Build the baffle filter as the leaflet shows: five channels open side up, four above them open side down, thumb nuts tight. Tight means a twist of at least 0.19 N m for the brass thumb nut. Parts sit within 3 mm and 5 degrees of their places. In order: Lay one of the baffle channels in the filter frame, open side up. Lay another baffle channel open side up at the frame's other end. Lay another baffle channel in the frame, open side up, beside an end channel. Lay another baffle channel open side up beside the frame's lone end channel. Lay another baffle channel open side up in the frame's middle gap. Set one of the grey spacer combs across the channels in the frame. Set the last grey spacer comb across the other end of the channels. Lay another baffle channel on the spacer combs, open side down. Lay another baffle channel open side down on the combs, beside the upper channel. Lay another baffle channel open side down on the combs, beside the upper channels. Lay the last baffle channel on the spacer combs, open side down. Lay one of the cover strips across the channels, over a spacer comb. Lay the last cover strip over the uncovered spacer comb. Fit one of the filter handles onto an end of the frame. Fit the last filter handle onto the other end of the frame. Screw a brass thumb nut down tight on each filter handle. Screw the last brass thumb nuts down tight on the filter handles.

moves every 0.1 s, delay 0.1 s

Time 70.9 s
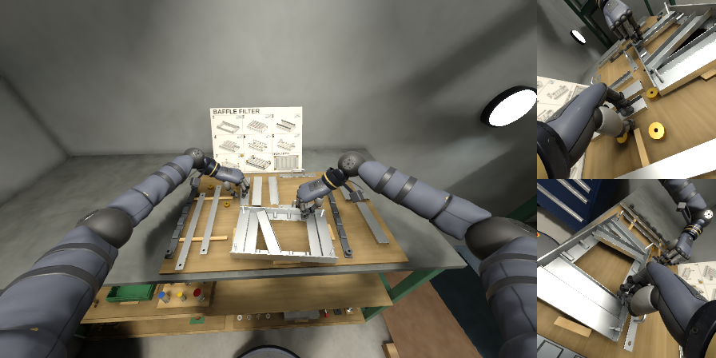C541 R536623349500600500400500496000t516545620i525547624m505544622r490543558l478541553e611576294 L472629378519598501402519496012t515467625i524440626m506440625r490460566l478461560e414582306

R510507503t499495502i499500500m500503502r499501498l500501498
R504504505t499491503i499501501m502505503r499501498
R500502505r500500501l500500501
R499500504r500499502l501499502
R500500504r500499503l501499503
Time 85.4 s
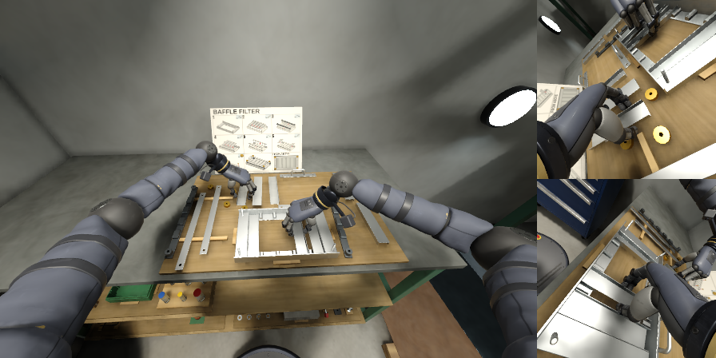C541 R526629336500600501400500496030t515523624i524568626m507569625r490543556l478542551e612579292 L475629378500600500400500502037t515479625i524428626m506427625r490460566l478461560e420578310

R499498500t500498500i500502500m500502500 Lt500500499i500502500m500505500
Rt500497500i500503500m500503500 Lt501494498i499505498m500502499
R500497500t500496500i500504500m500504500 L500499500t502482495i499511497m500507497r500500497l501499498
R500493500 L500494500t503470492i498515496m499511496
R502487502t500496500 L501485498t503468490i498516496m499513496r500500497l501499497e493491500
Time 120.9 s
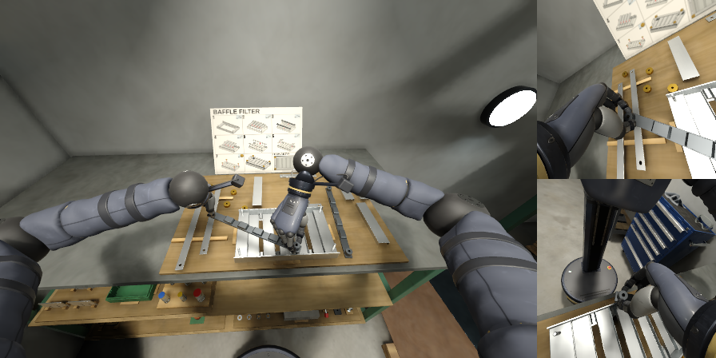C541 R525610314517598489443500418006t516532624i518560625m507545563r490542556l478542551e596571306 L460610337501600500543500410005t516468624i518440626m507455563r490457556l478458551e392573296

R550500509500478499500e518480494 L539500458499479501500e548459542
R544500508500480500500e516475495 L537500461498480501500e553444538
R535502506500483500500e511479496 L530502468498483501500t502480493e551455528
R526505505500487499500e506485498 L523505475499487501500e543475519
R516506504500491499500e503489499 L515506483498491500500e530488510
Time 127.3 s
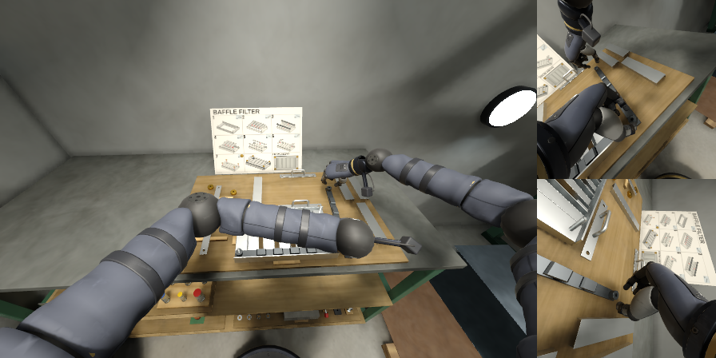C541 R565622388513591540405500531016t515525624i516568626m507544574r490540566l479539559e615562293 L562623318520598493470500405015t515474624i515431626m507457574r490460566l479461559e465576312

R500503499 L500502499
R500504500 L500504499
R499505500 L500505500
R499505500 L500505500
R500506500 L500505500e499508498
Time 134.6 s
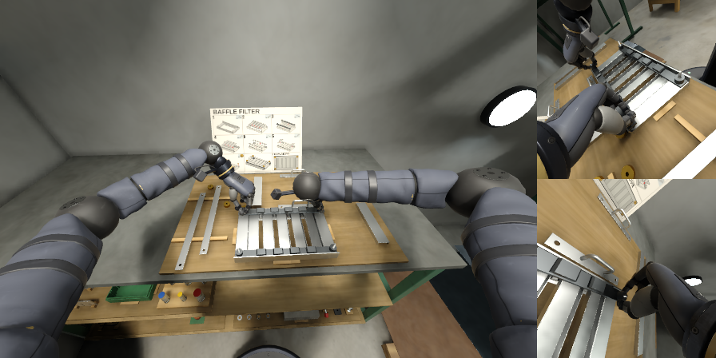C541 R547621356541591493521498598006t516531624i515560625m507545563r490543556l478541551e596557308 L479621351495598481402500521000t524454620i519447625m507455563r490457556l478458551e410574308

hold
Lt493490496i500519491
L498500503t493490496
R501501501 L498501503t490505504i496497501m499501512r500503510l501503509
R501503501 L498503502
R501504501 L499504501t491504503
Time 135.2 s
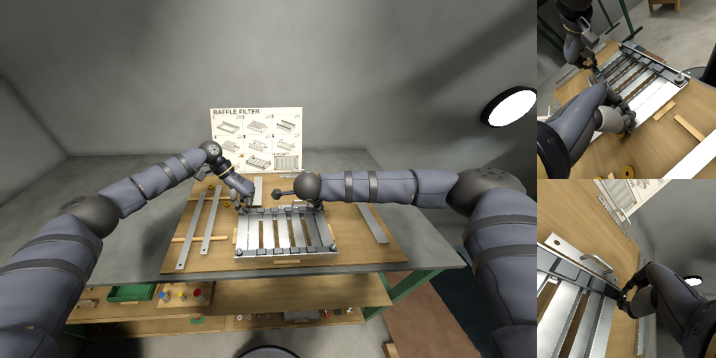C541 R548621356541591493521498598006t516531624i515560625m507545563r490543556l478541551e597557308 L479621352495598481402500522000t524454622i517445626m506457568r490459560l479460555e410574308

L499503500t492502500i500506498m500500502
R501502501 L499502498t494493497i503516495m500500497r500499498l500500498
L499501497t495486493i504523491r500500497
R500501500 L500499496t497484492i504522490m500500497l501500497
L501498495t497483492i503522490m501500497r500500497l501499497
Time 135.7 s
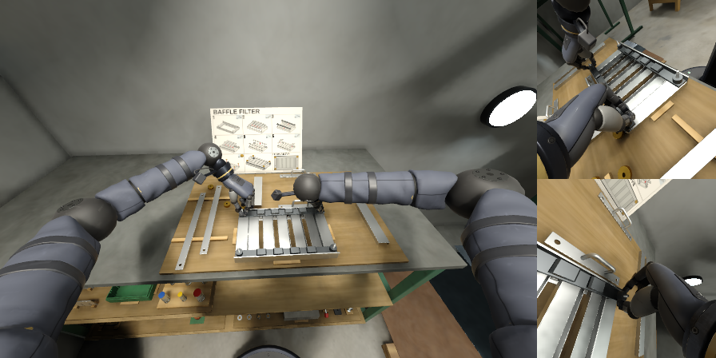C541 R548622356541591493521498598006t516531624i515560625m507545563r490543556l478541551e597557308 L479622349495598482402499521000t521454623i517447626m506456571r490460563l479461557e408575306

Lm501500497r500500497
Lm500500497l500500498
Lm500500497r500500497l500500498
Lm500500497l500500498
R500500500 Lm500500497r500499497l500499498
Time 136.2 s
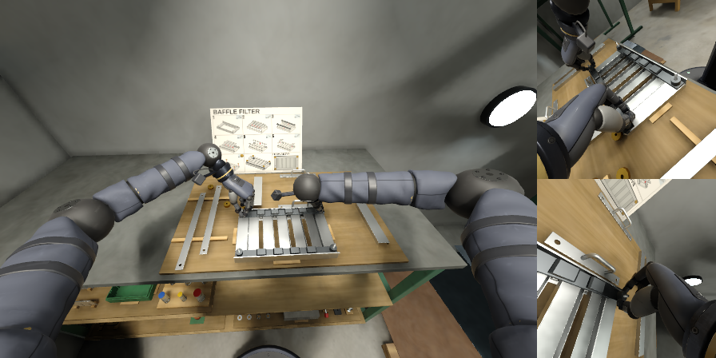C541 R548622356541591493521498598006t516531624i515560625m507545563r490543556l478541551e597557308 L479621349495598482402499521000t521454623i518447626m506456567r490460559l479460554e408575306

Lt497484493i503521490m500500497l500499498
Rt503521492 Lt497485492i503520490m500499498
Lm500499498r500499499l500499499
Lt497486492i504519491l500499499
Rt502516495i503485495 Lt497487493i503517492
Rt501505499i501495499 L500499500t496496496i501509496m500500502r500500501l500500501
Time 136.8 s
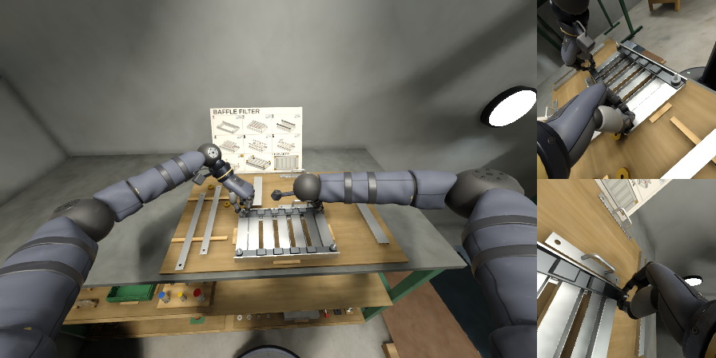C541 R548622356541591493521498598006t516531624i516560625m507545563r490543556l478541551e596557308 L479621349495598482402499521000t521455622i517447625m506455563r490458557l478458551e408575306

R500499500t500499500i500501500 Lt495512500i499493500m500500504r500501506l501503503
Rt500498500i499502500 L500499500t494522501i497482501m500503509r500501505l501502507
R500499500t500497500i499503500 L500499500t496522502i498480502m500501505l500501504
R500498500t500496500i499504500 L500498500t498514502i498485502m500500503r500500502l500500503
R500497500i500506500m500498503r500498504l500499501 L500497500m500500502r500500502l500500502
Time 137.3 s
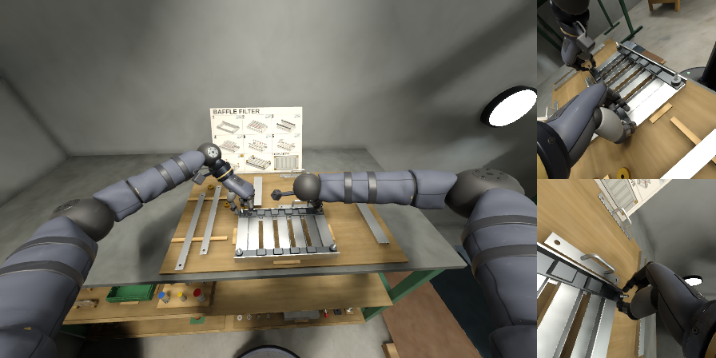C541 R548621356541591493521498598012t516527624i515563626m507545563r490543556l478541551e596557308 L479621349495598482402499521019t516477623i515429627m507457570r490459562l478460557e408574306

R500494500m500499503l500498505 L500495500t499500500m500501503
R500491500t499499500m499499507r500498507l500499504 L500492500t500499500m500500503r500500502l500500502
R500486500m500500504l500499503 L500488500t500498500r500500502
R500483500m500501505l500500502 L500485499m500499501
R500486499m500501504r500500502 L500487499m500499501r500500502
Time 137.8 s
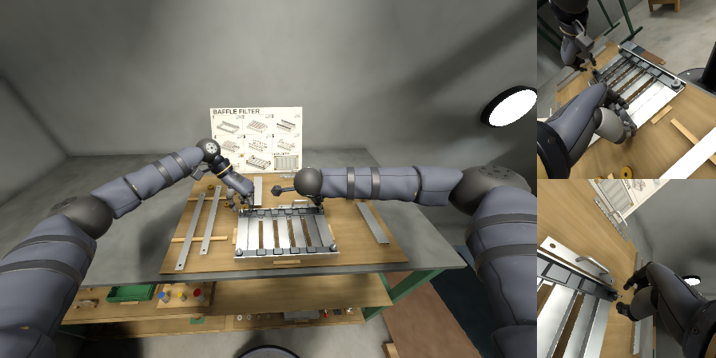C541 R548615356541591493521498598016t515525624i515568626m507544569r490541563l478540556e597555307 L479616349495598482402499521019t516476624i514427627m507457573r490459565l478461559e407572306

R500492499m500500502r500500502l501500502 L500492500
R500496500m499500502
Rm500500502r500500502l500500502
Rl500500502
Lt500499501
Rm500499501 Lt499499501
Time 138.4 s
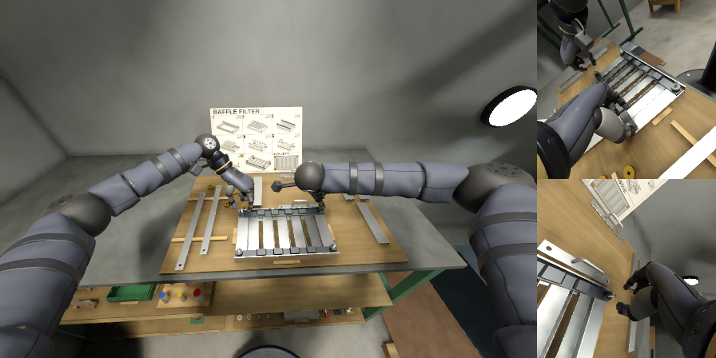C541 R548613356541591493521498598016t515525624i515568626m507544574r490541566l479540559e597554307 L479614349495598482402499521019t516475624i514427627m507456574r491459566l478461559e407572307

Lt499503501i500495501m499500504
Lt499515502i501483500m498495522
Lt500526501i504473498m497472544
Lt501529499i508471495m500448545
Lt501524497m502448529
Lt500514497i505491497m501465509
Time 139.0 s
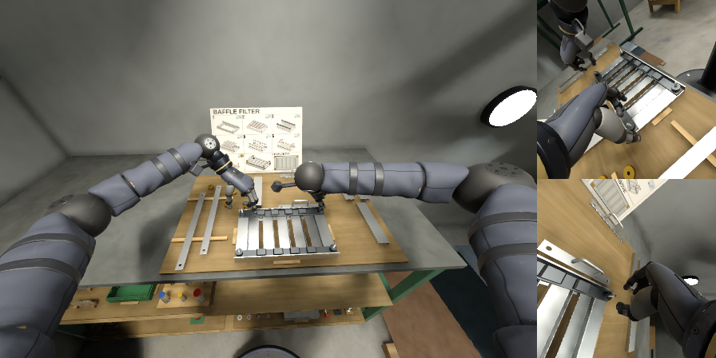C541 R548613356541591493521498598016t515525624i515568626m507543574r490541566l479540559e597554307 L479614349495598482402499521078t515502625i520397625m505422622r491459566l478461559e407572307

Lm501481500
Li501500500
hold
Li500501501
Rt500497501i500505501m499500503
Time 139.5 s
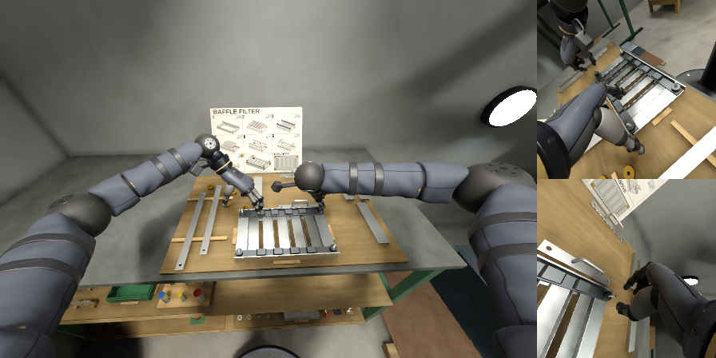C541 R548613356541591493521498598016t515525624i515568626m507543574r490541566l479540559e597554307 L479614349495598482402499521096t515512623i523392623m506394625r491459566l478461559e407572307

Rt500487502i501516502m499503518
Rt500474501i505528501m498522541
Rt500468498i507531498m498547546 Li500501500
Rt500475497m501559532
Ri504511497m502539511
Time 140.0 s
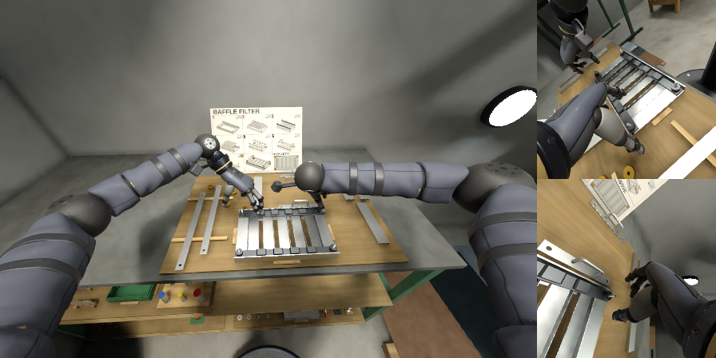C541 R548613356541591493521498598085t515493624i522602625m504584625r490541566l479540559e597554307 L479614349495598482402499521096t515512623i523394624m506393625r491459566l478461559e407572307

Rt500494499m502522501
Rm501508499
hold
Rt501502501i499501500m498502500r500498499l501498500
Rt499511502i499506498m498510498r499499496l500499497
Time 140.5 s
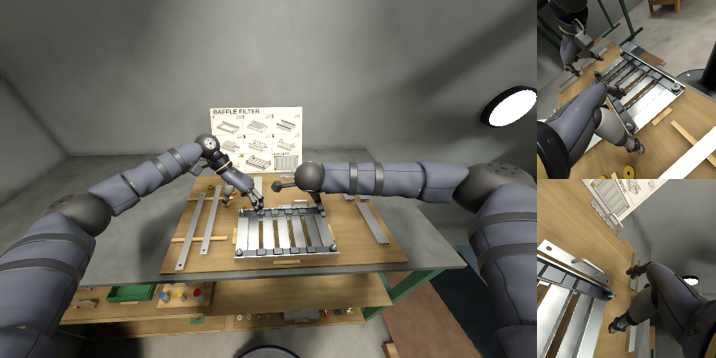C541 R548613356541591493521498598096t515488623i523606624m506606625r490541566l479540559e597554307 L479614349495598482402499521096t515512623i523394624m506393625r491459566l478461559e407572307

Rt498523504i500504499
Rt495522503i500504498m499510497r500499496l500500496
Rt498524501i501504498m500509497r500499497l501499497
Rt501524499m500509497r500499497
Rt503523497i500504498m500509496
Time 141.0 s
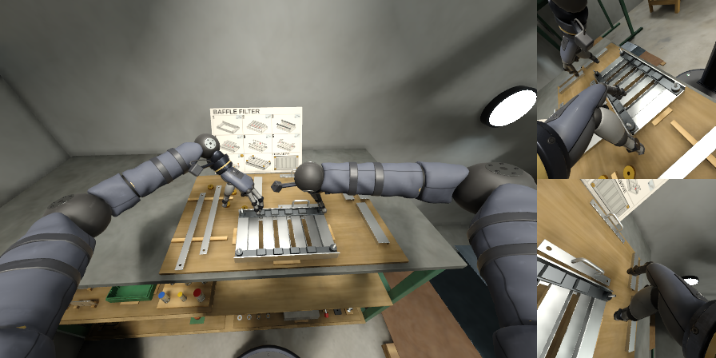C541 R548613356541591493521498598084t511516627i523609623m504620622r490538561l479538555e597554307 L479614349495598482402499521096t515512623i523394624m506393625r491459566l478461559e407572307

Rt504522496i500504499m500509496
Rt504522493i500504498m500509495r500500499
Rt504521492
Rt504520490i501505497m500505498
Rt504519489i501506497
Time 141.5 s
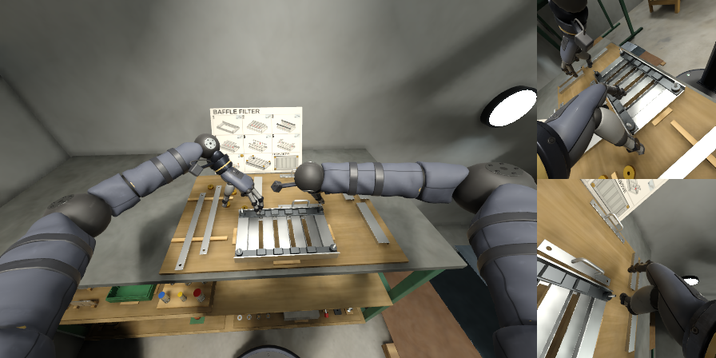C541 R548613356541591493521498598058t517550619i523614621m504632616r490538559l479538554e597554307 L479614349495598482402499521096t515512623i523394624m506393625r491459566l478461559e407572307

Rt504518487i501507496
Rt504516486i500507496m500503499
Rt504515485i500505497
Rt504512487i500506496m500503499
Rt503510489i501505497m500503499
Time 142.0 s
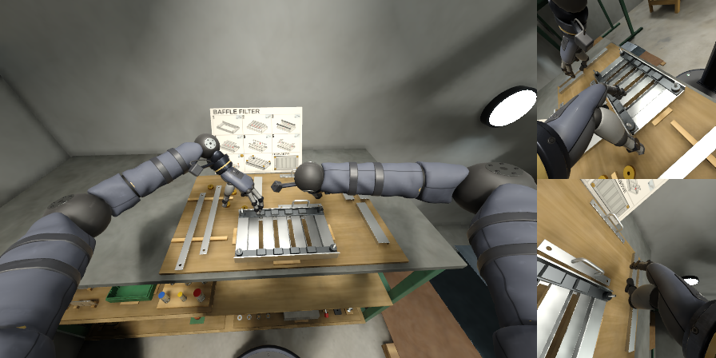C541 R548613356541591493521498598040t523575599i524624615m504637615r490538559l479538554e597554307 L479614349495598482402499521096t515512623i523394624m506393625r491459566l478461559e407572307

R504500501500499501500t502506493i501504497m500503499 L501498503501499500500t500487501i500514501m500509500
R509500504501498503500i501504497m500503498 L503496509502498500500t500483501i500517501m500513500
R520501508501496506500t500502498i500503497m500503498 L508497519503496499500t500485501i501515501m500513500
R533502512501494510500i500504496e537499474 L513502532506493499500t500488500i501513500m500513500
R543505516501492513500i500505496e545501465 L516510541508492499500t500486500i500514500m500513500
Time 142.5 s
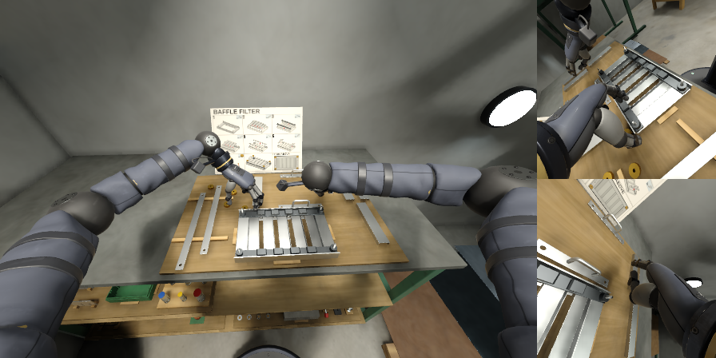C541 R554614359535593496517498599037t526583590i525630610m504642612r490538559l479538554e608554301 L481613355497599485401500517072t515496624i524411625m506406625r491459566l478461559e412571309

R548509518501491515500e545504460 L516517543508491499500t500493500i500511500m500512500
R548513518501491515500i500503498 L514521539508492499500t500495500i500505500m500510500
R545515518501491515500 L511519532507493499500t500497500i500502500m500505500e522501506
R538516516500492513500i500502498 L508514523505495500500m500504500e518499504
R531515513500494510500 L505509515504497500500t500499500m500501500
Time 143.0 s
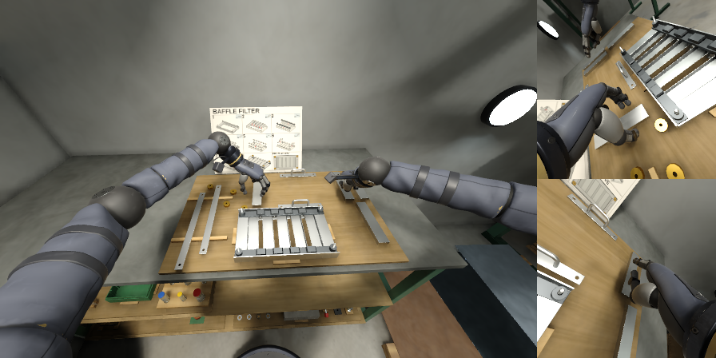C541 R577620368510599500501500600040t526584590i525635606m504643612r490538559l479538554e625557282 L488622376500600497400500502048t515485624i524423625m506422625r491459566l478461559e425572313

R522512509500496507500 L503505508t501493499i500504499m500504499r500500498l501500499
R514507506500498505500i500502498 Lt500497500i500501500m500501500r500500499l501500500
R508503503500499503500 Lt500492499i500503500m500504500r500500498l500500499
R503501501t500499501 Lt500503501i500498501m500499501r500500501l500500501
Lt500503500
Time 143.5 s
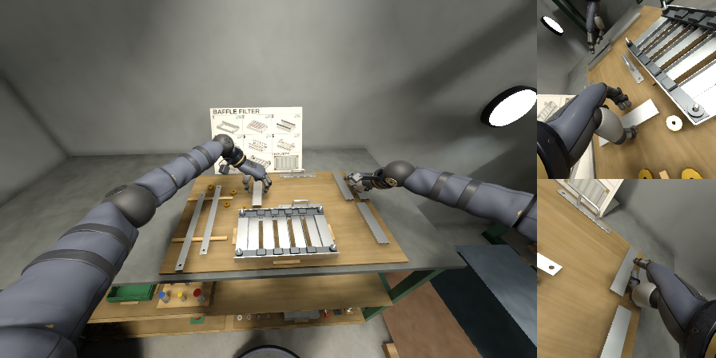C541 R586625372500600500495500600040t526584590i525636605m504643612r490538559l479538554e627558279 L489623379500600500400500500038t515479624i524426625m506425625r491459565l479461559e428572314

L500501500
Li500499500
R499502499 Lt500501500
R499505499
R500509499
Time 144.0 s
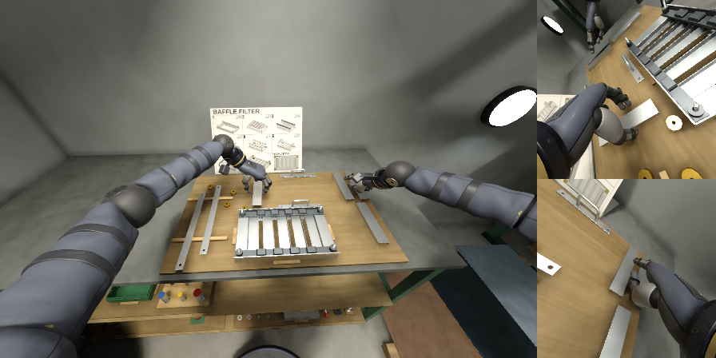C541 R585626372500600500495500600041t526583590i525636605m504643612r490538559l479538554e627559280 L489624379500600500400500500044t515483624i524424625m506424625r491459566l479461560e428572314

R500513500
R500513500
R500509500
R498505499
R495502497
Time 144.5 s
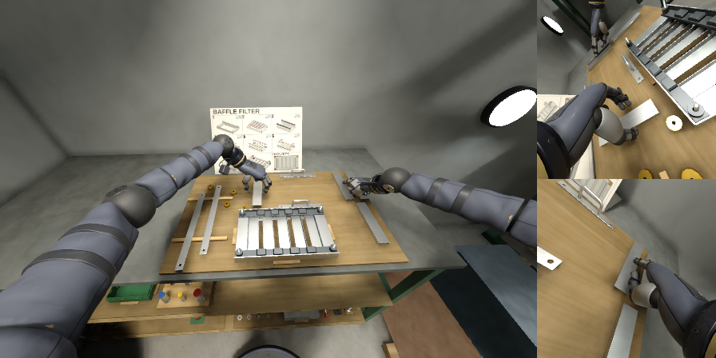C541 R585631372500600500495500600041t526583590i525636605m504643612r490538559l479538554e626561280 L489624379500600500400500500045t515483624i524424625m506424625r491459566l479461560e428572314

R491501496
R487500495m501498501
R485500494
R485500493m502497501
R485500493m501499501
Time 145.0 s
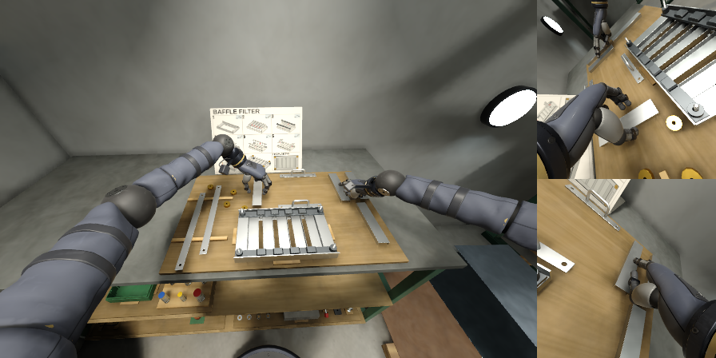C541 R579631369500600500495500600041t526583590i525636605m504642612r490538559l479538554e625561281 L489624379500600500400500500045t515483624i524424625m506424625r491459566l479461560e428572314

R484500493m500501500
R484500494
R485500494m499502499
R485499494e498498503
R485499493m500500499e497499504
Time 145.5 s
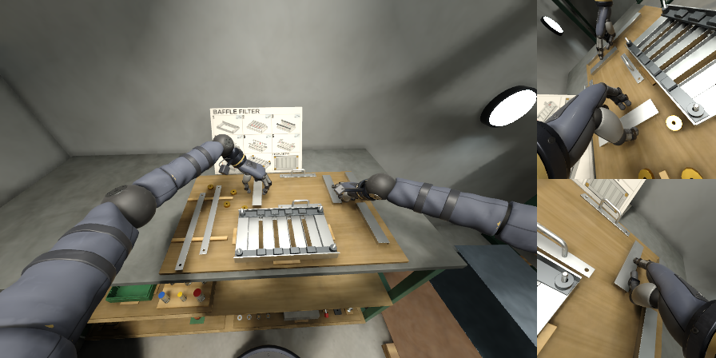C541 R571632366500600500495500600041t526583590i525636605m504643612r490538559l479538554e624562283 L489624379500600500400500500045t515483624i524424625m506424625r491459566l479461560e428572314

R485500493m500499500e497501504
R484501493m501499501e496502505
R486500495e496501505
R490500496m502499502e497500504
R494498497m501499501
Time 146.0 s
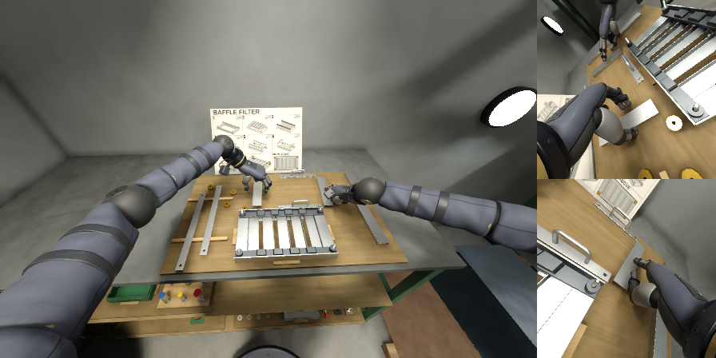C541 R563632362500600500495500600041t526583590i525636605m504643612r490538559l479538554e622563285 L489624379500600500400500500045t515483624i524424625m506424625r491459566l479461560e428573314

R497495498
R499491499
R500486500m499500499
R500485500m499501499
R500488500
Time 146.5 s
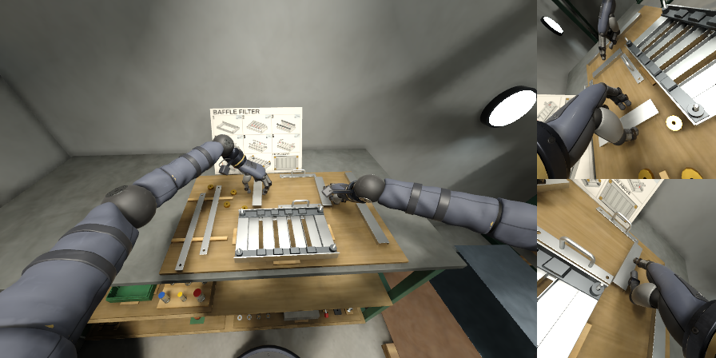C541 R562627362500600500495500600041t526583590i525636605m504642612r490538559l479538554e623561285 L489624379500600500400500500045t515483624i524424625m506424625r491459566l479461560e428572314

R500493500
hold
hold
hold
Rt494463528i500462519m502454513r500502507l500501504
Rt490418535i499464520m502462513
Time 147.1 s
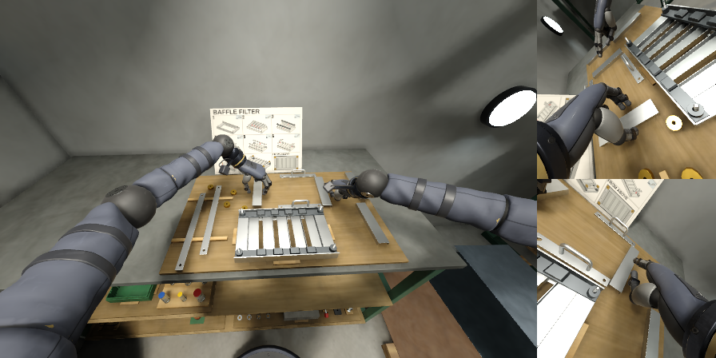C541 R562625362500600500495500600041t525583591i525636606m504642612r490538559l479538554e623560284 L489624379500600500400500500045t515483624i524424625m506424625r491459566l479461560e428572314

Rt491416529i499475514m502472508
Rt496442510i499498502m501497501r500501501
Rt499473498i500502500r500501501l500500501
Rt499486497l500500501
hold
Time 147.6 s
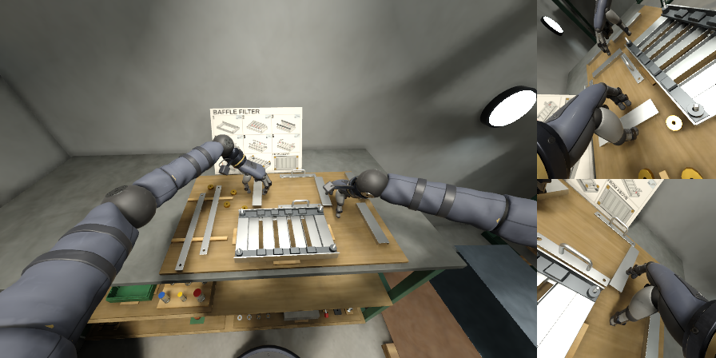C541 R562625362500600500495500600096t516495625i524606624m507606625r490540566l478538558e623560284 L489624379500600500400500500045t515483624i524424625m506424625r491459566l479461560e428572314

Rl500501501
hold
hold
Ri500499500m500499500
R503498499500496500500t500508501i500487501m500490500
R506496497500492500500t500511501i500484501m500488500
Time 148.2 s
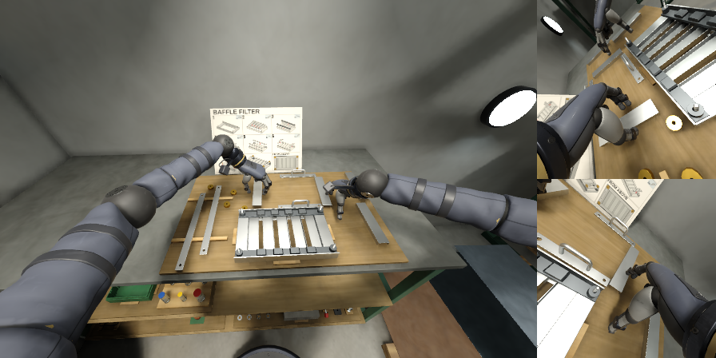C541 R562625362500600500494500600096t515488623i524604624m507606625r490541567l478539559e624560284 L489624379500600500400500500045t515483624i524424625m506424625r491459566l479461560e428572314

R511494494500484500500t500512501i500486501m500488500
R515493492500477500500t500512500i500488500m500488500
R519494491500473500500t500512500i500488500m500488500
R520495490500470500500t500513500i500489500m500488500
R520496490500469500500t500511500i500495500m500489500
